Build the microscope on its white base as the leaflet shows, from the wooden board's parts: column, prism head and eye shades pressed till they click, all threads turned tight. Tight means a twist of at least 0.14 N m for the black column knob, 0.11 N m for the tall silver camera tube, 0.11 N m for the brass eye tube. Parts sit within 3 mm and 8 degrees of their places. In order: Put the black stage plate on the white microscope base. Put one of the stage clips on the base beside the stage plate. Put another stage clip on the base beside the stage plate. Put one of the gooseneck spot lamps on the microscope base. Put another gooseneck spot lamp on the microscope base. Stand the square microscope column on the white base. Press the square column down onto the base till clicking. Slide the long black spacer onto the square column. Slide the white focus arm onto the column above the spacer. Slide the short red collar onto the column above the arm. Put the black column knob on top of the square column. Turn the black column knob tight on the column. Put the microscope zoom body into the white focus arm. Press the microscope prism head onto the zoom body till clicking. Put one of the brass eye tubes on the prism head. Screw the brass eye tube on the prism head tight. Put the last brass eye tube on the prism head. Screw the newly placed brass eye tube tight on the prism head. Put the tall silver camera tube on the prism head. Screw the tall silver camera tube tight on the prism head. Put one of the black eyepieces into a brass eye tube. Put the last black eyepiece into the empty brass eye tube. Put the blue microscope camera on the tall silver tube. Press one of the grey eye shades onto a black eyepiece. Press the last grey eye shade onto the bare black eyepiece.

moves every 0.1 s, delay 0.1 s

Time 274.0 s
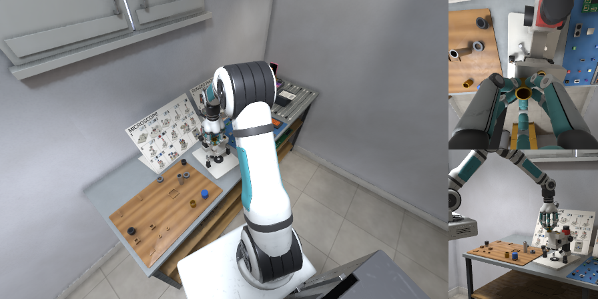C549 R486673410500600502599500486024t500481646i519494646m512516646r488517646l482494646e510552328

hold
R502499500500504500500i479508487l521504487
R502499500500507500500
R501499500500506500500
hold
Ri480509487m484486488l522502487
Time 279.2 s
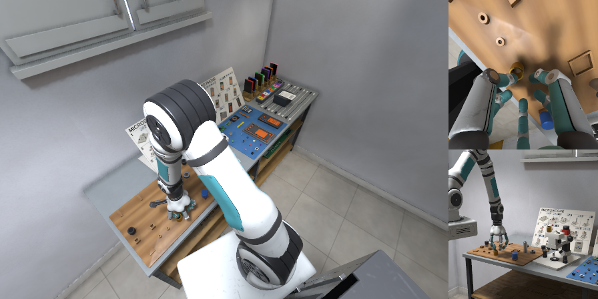C549 R449712334500600500561500579042t500471647i528491647m517523646r483524646l472491647e480554310

R501514499
R501511500
R501505500
hold
hold
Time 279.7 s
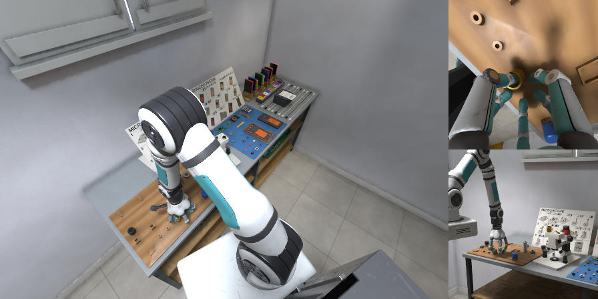C549 R449718334500600500561500579042t500471647i528491647m517523646r483524646l472491647e476559313

hold
hold
hold
hold
hold
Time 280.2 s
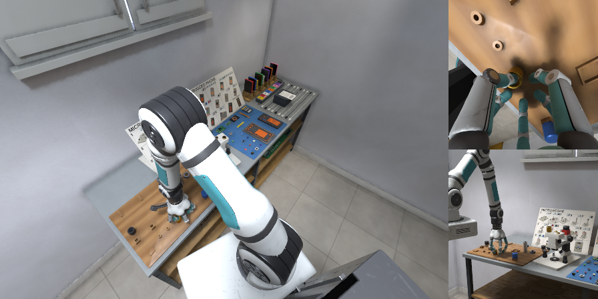C549 R449718334500600500561500579042t500471647i528491647m517523646r483524646l472491647e476559313

R499493498
R497487495
R493487489
R490492485
R492500488
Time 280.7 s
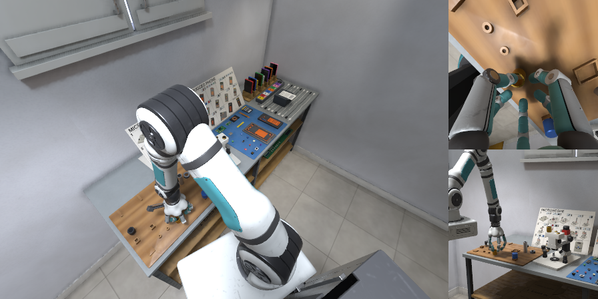C549 R446714331500600500561500579042t500471647i528491647m517523646r483524646l472491647e477556310

R496507494
R500510497500500500500
R501509499
R501506500
hold
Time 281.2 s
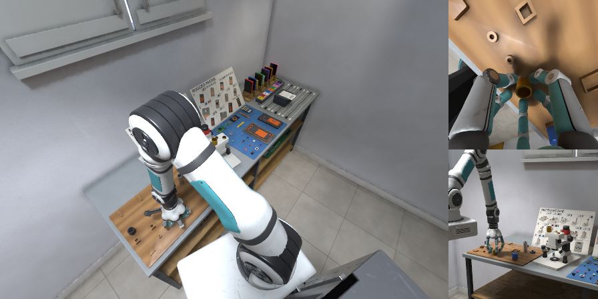C549 R445718328500600500561500579042t500471647i528491647m517523646r483524646l472491647e473558309

hold
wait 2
R502499500t500503500i496501500m498498500r502498500l504501500
R502500501t500507500i493502500m496495500r504495500l507502500
Rt500510500i490503500m494493500r505492500l510503500
Rt500502500i497501499m499499500r501498500l503501499
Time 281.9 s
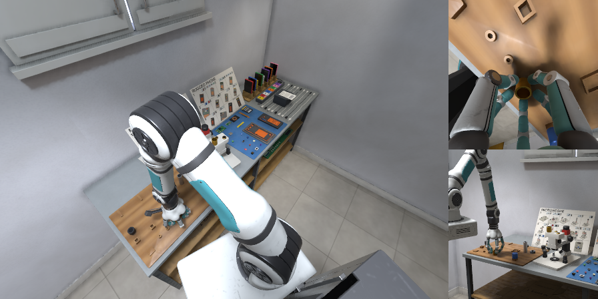C549 R445718328500600500561500579035t500475647i524492647m515521646r485521647l476492647e473559309

Rt500506497i490504495m494492496r506492496l510504495
Rt500510494i485505491m491487492r509487492l516505491
Rt500509496i487504494m492489494r508489494l513505494
Rt500509496i486505493m492488493r508488493l514505493
Rt500509496l515505493
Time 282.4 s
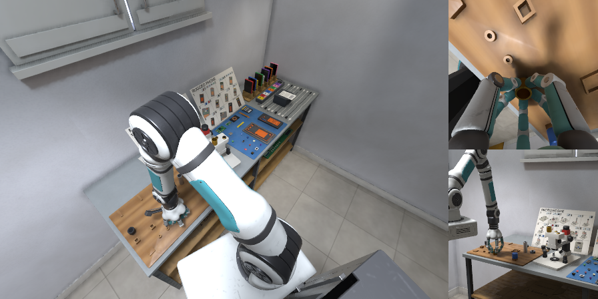C549 R445718328500600500561500579025t500480645i519493645m512517645r488517646l481493646e473559309

Ri485506492m491488492r509488492l515505491
R502497500t500510495m491487492r509487492l516506491
R502491500500498500500
R503483501500495500500i484506491r509486491
R505474507500491500500t500510495m490486491l517506491
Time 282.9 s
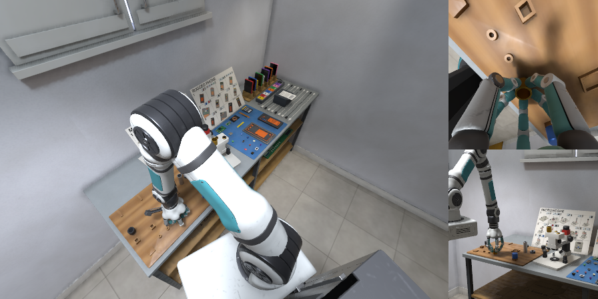C549 R445716328500600500559500581024t500481645i519493645m512517645r489517645l481493646e474558309

R509467514501487500500t500511494i483507490l517506490
R514463522501484500500r510485490l517507490
R518462528500482500500t500512494i481507489m489484490r511484490l519507489
R520464532500481499500t500513493i480508488m488483488r511483488l520508487
R521466533500481499500
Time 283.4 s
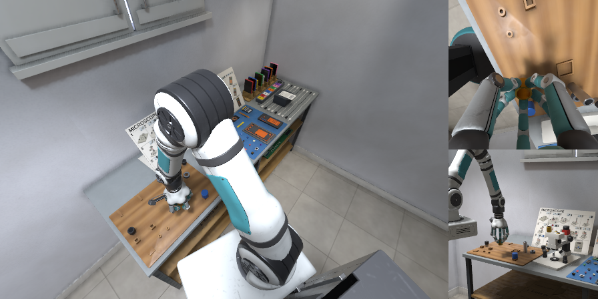C549 R452696341500600501532500595024t500481645i518494645m512517645r489517645l481494646e491546306

R522468535501481500500
R523470537501481500500
R523472537500481499500
R523473538500481499500
R524474538501481500500
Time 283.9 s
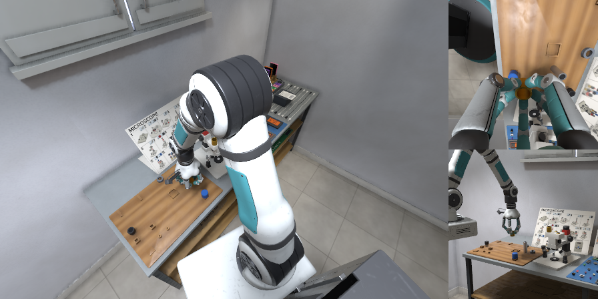C549 R463682359500600501500499600024t500481645i519494645m512517645r489516645l481494645e501541305

R525475539501481500500
R525476539501481500500
R525478540501481500500
R525479541501481500500
R525480541501481499500
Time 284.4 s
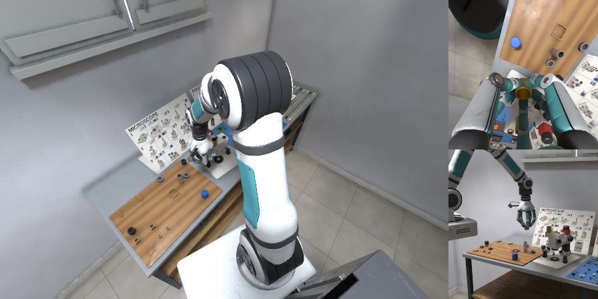C549 R475669380498600501465498594024t500481645i519494645m512517645r489516645l481494645e509541308

R526481541501481499500
R526483541500481500500
R526486542500481500500
R527489543501481500500
R527494543501481500500
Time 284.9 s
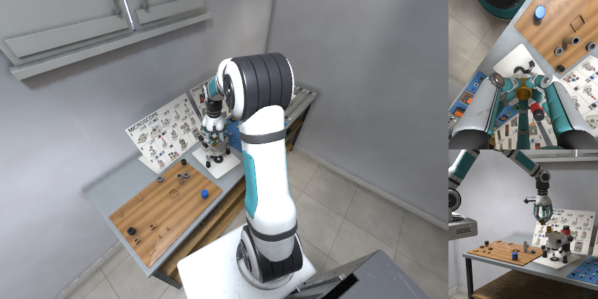C549 R489661403498600501435498576024t500481645i519494645m512517645r489516645l481494645e513544317

R525499540501482500500
R520509531501485500500
R514516521501488500500
R507518511501492500500
R502516504501495500500
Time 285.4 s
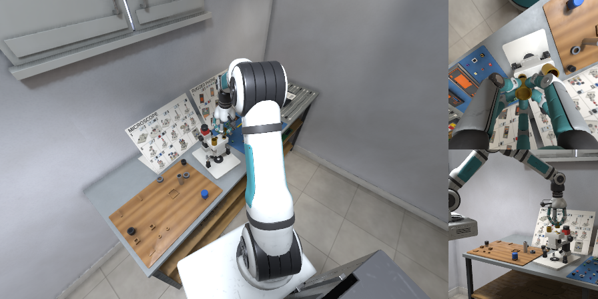C549 R499665420497600501416498555024t500481645i519494645m512517645r489516645l481494645e516553330

R501510499
hold
hold
hold
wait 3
Ri481509488r510482489l520509488
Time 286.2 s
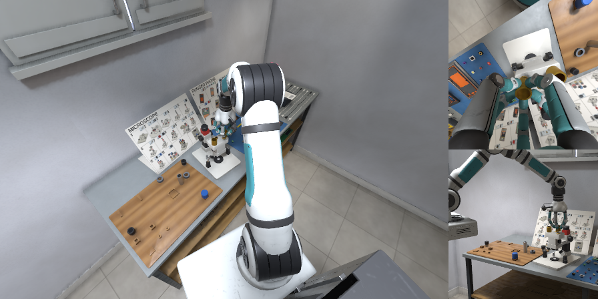C549 R500668420497600501415497552024t500481645i519494645m512517645r489516645l481494645e516555332

hold
hold
R500500499
R499502500
R498504500499500500500
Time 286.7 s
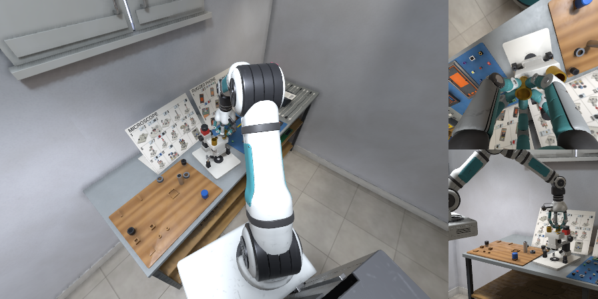C549 R499669420497600501415497552024t500481645i519494645m511517645r488516646l481494646e516555332

R499504499
R500505499
R500505499t500512494m490482489r511482488l520509487
R500505499
R500504499
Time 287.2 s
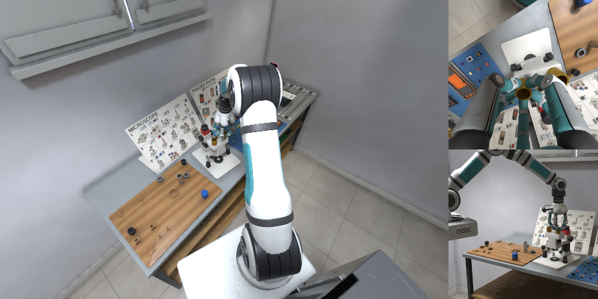C549 R499672421498600500415498552024t500481645i519494645m512517645r488516646l481494646e515557334

R500503499
R500499499
hold
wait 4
R500499499499521500500
R500499499499543500500
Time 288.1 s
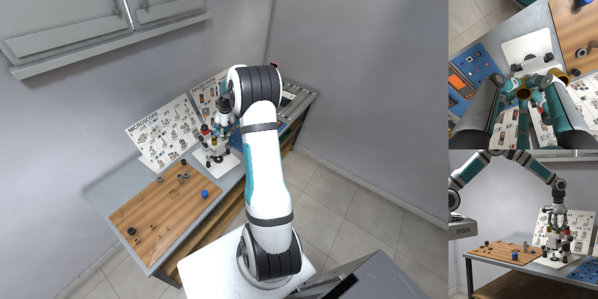C549 R499672421498600500415498552024t500481645i519494645m512516645r488516645l481494645e515557334

R500499499499552500500
R500499499499553501500
R500499499499553501500
R500499499498553501500
R500499499498553500500m488483488r511483488l520508487
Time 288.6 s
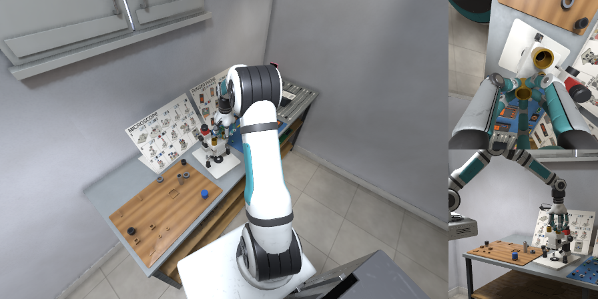C549 R499672420497600500487499599024t500481645i519494645m512516645r488516645l481494645e515557334

R501499499499553500500
R501499499499552500500
R501499499499552501500
R501499499499553501500
R501499499499553501500
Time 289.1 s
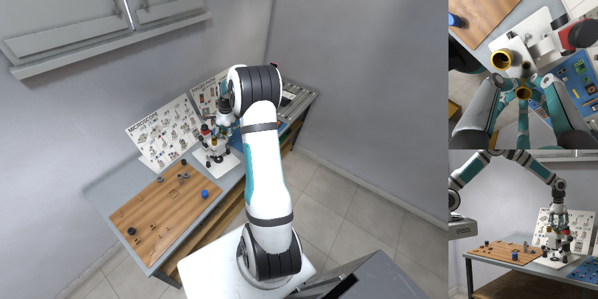C549 R499672420497600501575502566024t500481645i519494645m512516645r489516645l481494645e515557334

R500499499498552501500
R500499499498553500500
R501500499499553500500
R501499499499553500500
R501499499499553501500
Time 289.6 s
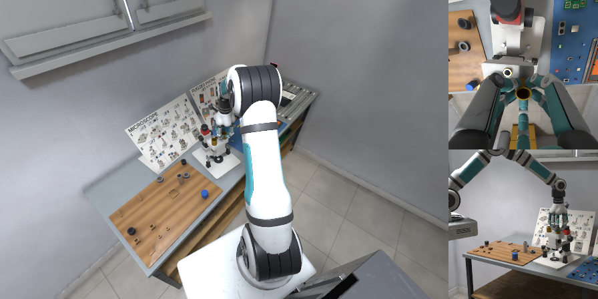C549 R499672421498600501597503474024t500481645i519494645m512516645r489516645l481494645e515557334

R500500499499552501500
R500499499499547500500
R500499499499529500500
hold
hold
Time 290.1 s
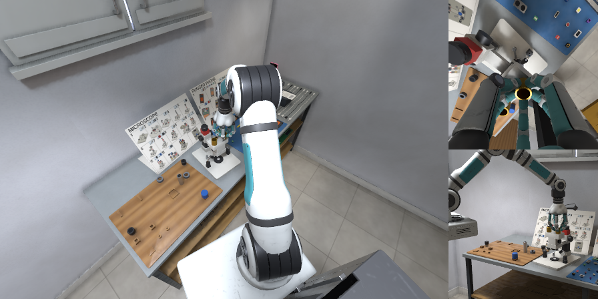C549 R499672421498600501546502411024t500481645i519494645m512516645r489516645l481494645e515557334

Rm489484489r509483490l520507488
R501500499500499500500t500506497i491505495m494492496r505492496l510504495
R501500499500498500500t500499500i499500500m500499500r501500500l500501500
R500500499500497500500i501500500m501500500r500501500l499500500
R500500499500496500500m501500500
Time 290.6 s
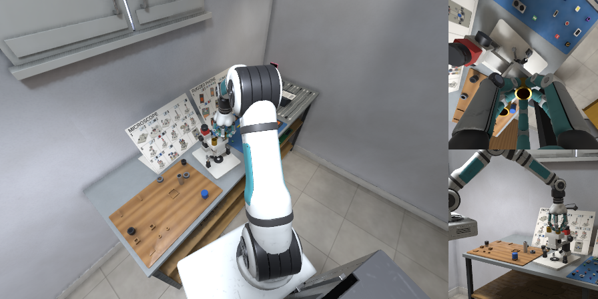C549 R499672421498600501547502412026t500479646i520493646m512517646r488517646l480493646e515557334

R500499499500494500500t500500499i500500499m500500499r500500499l500500499
R501498499500490500500t500499499i501500499m501501499r499501499l499500499
R501498499500480500500t500497500i502499500m502502500r498502500l497500500
R501498499501470500500t500497500i502499500m502502500
R500499499501460500500m501501500r499501500
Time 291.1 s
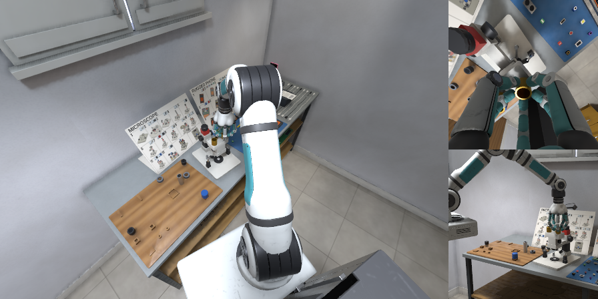C549 R499672421498600500567502425031t500477645i522493645m514519646r487519645l478493646e515557334

R500499499501452500500t500498500i502499500r499501500l498499500
R501499499501448500500t500498501i502500501m501501501r499501501
R501499499501447500500i502500501l499499501
R501499499501448499500r499501501l499499501
R500499500502448499500
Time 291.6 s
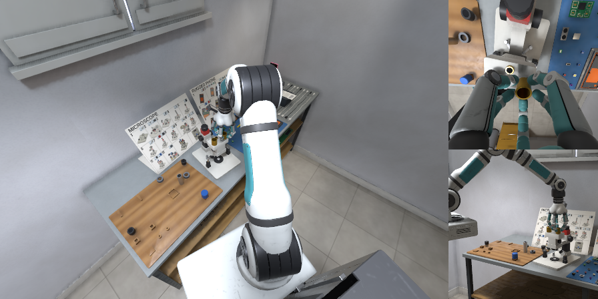C549 R499672420498600500600502507036t500474646i525492646m515521646r485521646l475492646e515557334

R500499499501447500500
R501499499501447500500
R501499499501447500500
R501499499501447499500
R500499499501447499500
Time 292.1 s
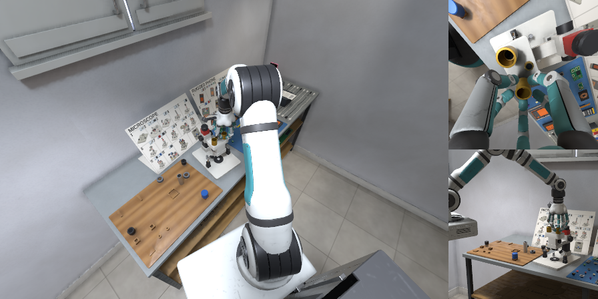C549 R499672420498600501550500587036t500474646i525492646m515521647r485521647l475492647e515557333

R500499500501447500500
R501499500501447500500
R501500499502448499500
R501500499502448499500
R500499499501447499500
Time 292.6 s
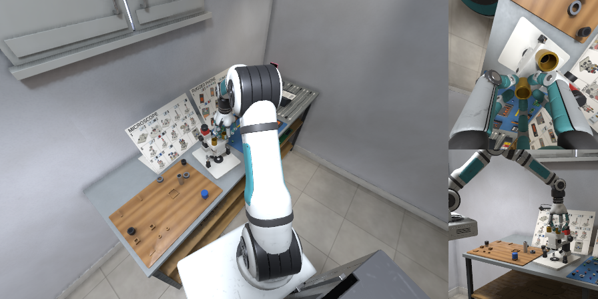C549 R499672420498600502456498590036t500474646i525492646m515521647r485521647l475492647e515557333

R501499499501447500500
R500499499501447500500
R501499499501447499500
R500499499501447499500
R500499499501448500500
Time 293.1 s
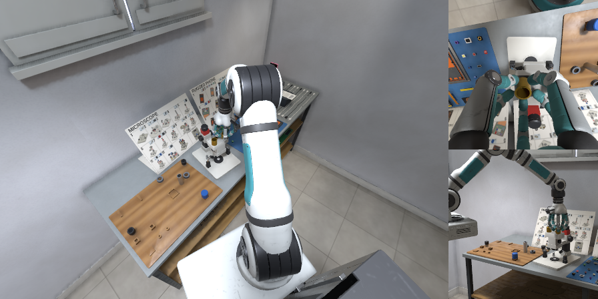C549 R499672420498600501401498513036t500474646i525492646m515521647r485521647l475492647e515557333

R501499499501448500500
R501499499502447499500
R501499499502447499500
R500499499501447500500
R501499500501451500500
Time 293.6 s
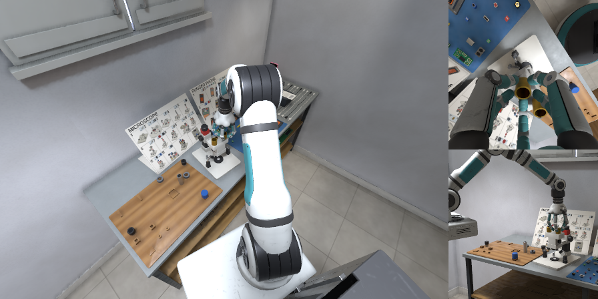C549 R499672420498600501434499425036t500474646i525492646m515521647r485521647l475492647e515556333

R501499500501469500500
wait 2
R500499499500500500500
hold
Rt500501500i499500500m499499500r501499500l502501500
R501499499500502500500t500505500i496501500m497496500r503496500l505502500
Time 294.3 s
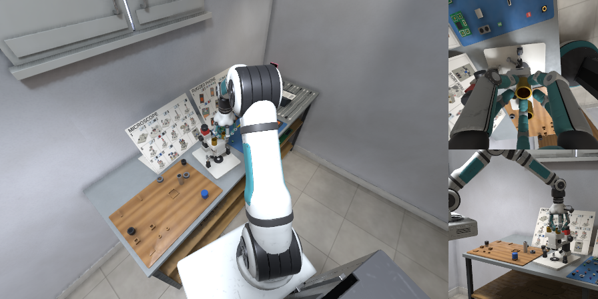C549 R499672421497600501466500406036t500474646i525492646m515521647r485521647l475492647e515557334

R501499499500503500500
R501499499500503500500t500505500i495501500m497496500r503496500l505502500
R501499499500503500500t500505500i495501500m497496500r503496500l505502500
R500499499500506500500t500501500i497501500m499499500r501499500l502501500
R500500499500510500500t500506497i492503496m494492495r505492495l509503495
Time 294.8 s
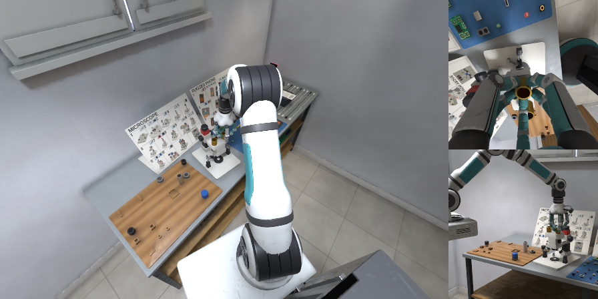C549 R499672421498600501462500408027t500479647i521493647m513518647r488517647l480494647e515557333

R500500499500519500500t500512493i484506490m489485489r510485489l517505489
R501500499499529500500t500516491i479508486m485481486r513481486l522506486
R501499499499541501500m486482487
R501498499499549501500m486483487
R500498499499552501500l521505487
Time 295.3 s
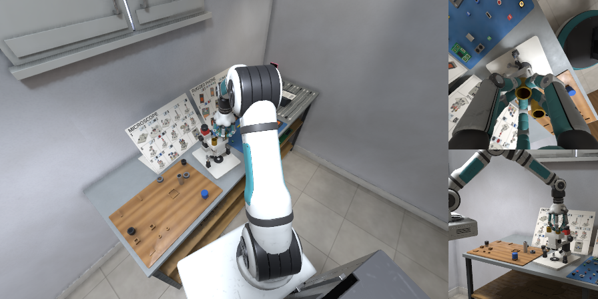C549 R499672420498600501426499433024t500480646i519493646m512516646r489516646l481495646e515557333

R500499499499552500500
R500499499498553500500
R500498499498553501500
R501499499499553501500
R501499499499553501500
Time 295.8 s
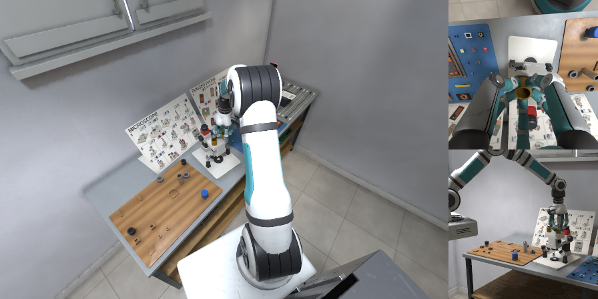C549 R499672420498600501403498524024t500480646i519493646m512516646r489516646l481495646e515557334

R500498499498553501500
R500499499498553501500l521504487
R500499499499553501500
R500499499499552501500
R500499499498552501500
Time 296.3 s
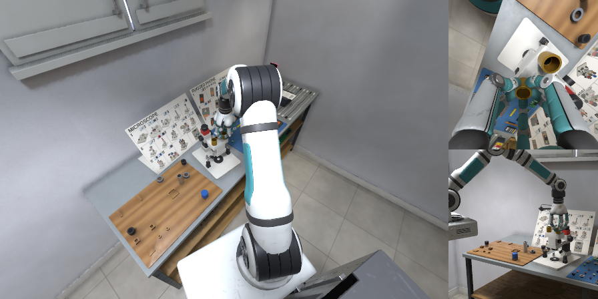C549 R499672420497600501466498594024t500480646i519493646m512516646r489516646l481494646e515557334

R500499499498553501500
R500499499499553500500
R500499499499553500500
R500499499499553501500
R500499499499553501500
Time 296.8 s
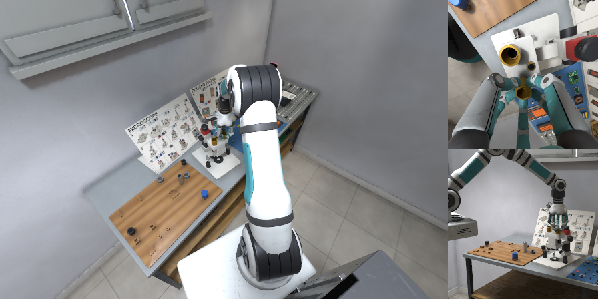C549 R499672420498600501559501581024t500480646i519493646m512516646r488515646l481494646e515557334

R500499499499553501500i481508488m486484488r513483488l522503488
R500499499499553501500
R500499499499553501500
R500499500499553501500
R500499500499553501500
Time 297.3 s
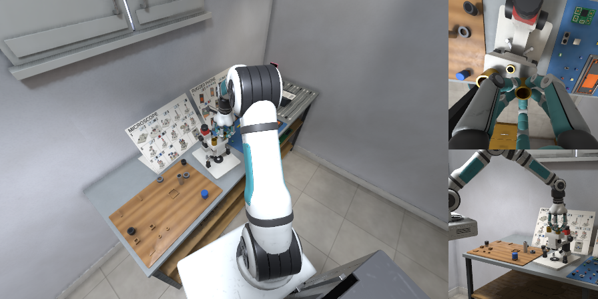C549 R499672420498600501600503496024t500480646i519494646m512516646r488515646l482494646e515557334

R500499499499552501500
R500499499499552501500
R501499499499549501500
R501499499499531500500
R500499499500512500500
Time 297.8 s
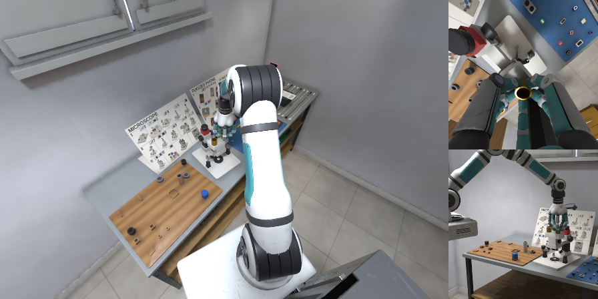C549 R499672421497600501554503416024t500480646i519494646m512516646r488515646l482494646e515557334

hold
hold
R501499499500498500500t500512494i485505491m490487491r510488492l516504491
R501499499500497500500t500504498i495502497m496495497r504496497l506501497
R501499499500497500500t500499500i501500500m501500500r500501500l499500500
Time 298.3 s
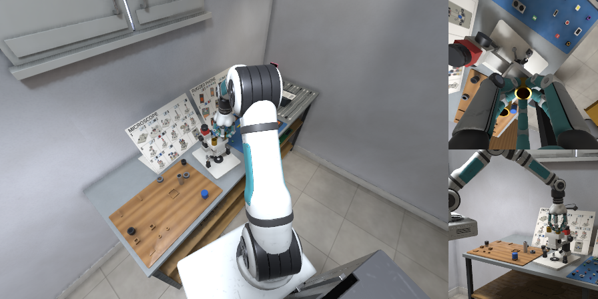C549 R499672420497600501546502411024t500480646i519494646m512516646r488515646l481493646e515557333

R500499499500497500500
R500499499500494500500m500501500
R501499499500489500500t500499500i500499500m500501500r500501500l499500500
R501499499500480500500t500497500i502499500m501502500r499502500l497499500
R501499499501471500500t500496499i503498499m502503499r498504499l496499499
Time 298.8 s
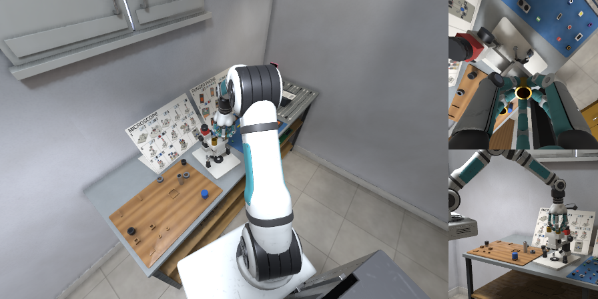C549 R499672420497600501555502417028t500478647i521494646m513518647r487517646l480493647e515557334

R500499500502460500500i503498499m502502499r498503499
R500498499502452499500t500499500i502499500m502501500l497499500
R501499499501448499500m501501501r499501501
R501499499501447499500t500500501m501501501r500501501l499500501
R501499500501447499500r500501501
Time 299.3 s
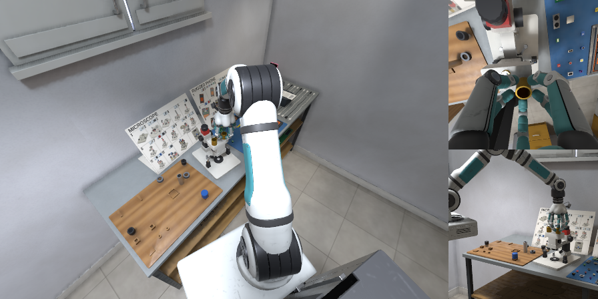C549 R499672420498600501597503477036t500474646i525492646m515521646r485520646l476492646e515557333

R500499499501448499500
R500499499501448500500
R501499499501447500500
R501499499502447499500
R501499499502447499500
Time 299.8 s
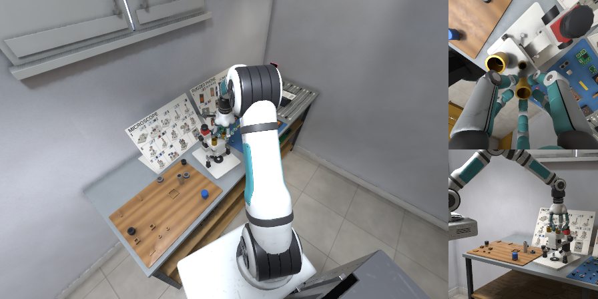C549 R499672420498600501573501568037t500474647i525492646m515521647r485521647l475492647e515557334

R500499499501447499500
R500499499501448499500
R500499499501448500500
R501499499501447500500
R501499500501447499500
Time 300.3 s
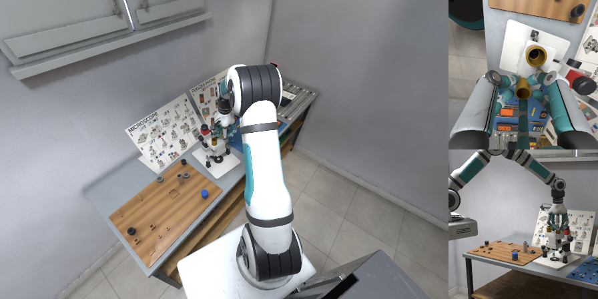C549 R499672420498600501484498599037t500474647i525492646m515521647r485521647l475492647e515556333

R501499500502447499500
R500499499502447499500
R501499498501447499500
R501499499501448499500
R501500500501448500500
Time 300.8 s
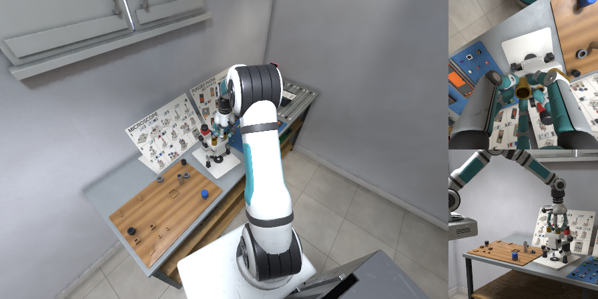C549 R499672420498600502409497541037t500474647i525492646m515521647r485521647l475492647e515556333

R500499499502447500500
R500499499502447499500
R500499499502447499500
R501500499501447499500
R501499499501448499500
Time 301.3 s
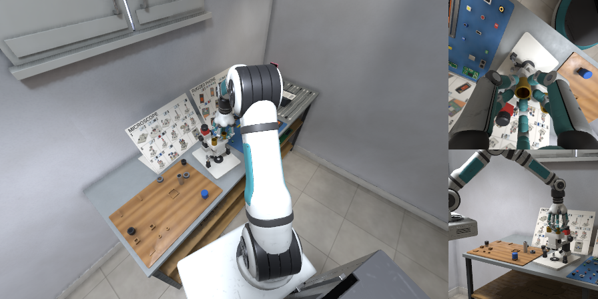C549 R499672421497600502415499447037t500474647i525492646m515521647r485521647l475492647e515556333

R501499499501451499500
R500499499501469500500
R500499499501489500500
hold
R501499499500500500500
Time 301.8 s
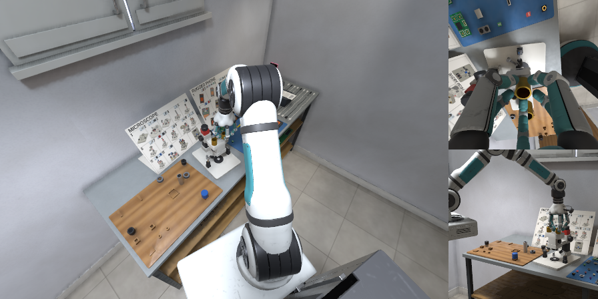C549 R499672420497600501466500406037t500474647i525492646m515521647r485521647l475492647e515556333

hold
hold
R501499500500502500500t500502500m499499500r501498500l502501500
R500499499500503500500t500506500i496501501m497496500r503496500l505502500
R500499499500503500500r503496500l505502500
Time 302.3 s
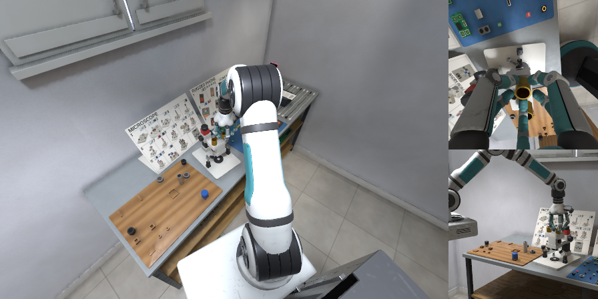C549 R499672421497600501465500406036t500474647i525492646m515521647r485521647l475492647e515557333

R500499499500503500500t500506500i495501500m497496500r503496500l505502500
R501499499500506500500t500501500i494502500m497496500r503496500l505502500
R501499499500510501500t500507497i492503496m495494496r505493496l508502496
R501499499500519501500t500513493i484505491m491487491r509487491l516505491
R501499499499529500500t500518489i478507485m487482486r513482485l522507485
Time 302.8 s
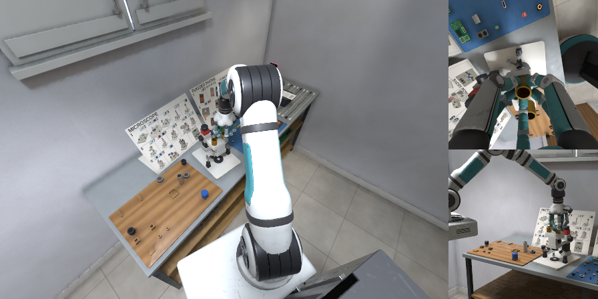C549 R499672421497600501455500411026t500479648i520493648m512517647r488517647l480494648e515556333

R500499499499540500500t500517490i479507486r513482486l521506486
R500498499499549501500t500516491i480506487r512482487
R501498499499552501500l520506488
R501498499498553501500i480506488
R500498499498553501500
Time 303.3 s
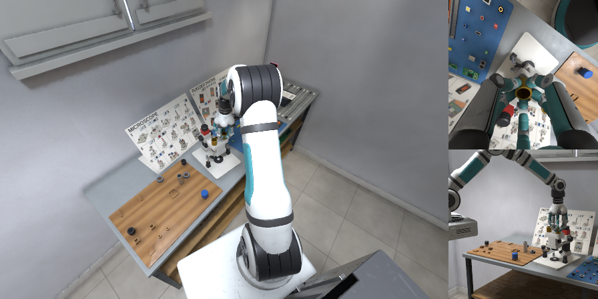C549 R499672420498600502406498466024t500481646i519494646m512516646r489516646l482494646e515556333

R500498499499553501500
R500498499499553501500
R500498499499553501500
R501498499498552501500
R500498499498552501500
